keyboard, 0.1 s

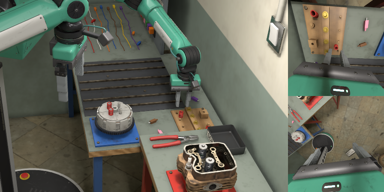R -141 636 978, 0 100 0, -20 0 -98, 110. L 209 1070 1537, -1 100 -1, -100 -1 -10, 28. Base. Camera 1138, 3 56 83, 100 -5 0

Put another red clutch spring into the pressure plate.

L> f1
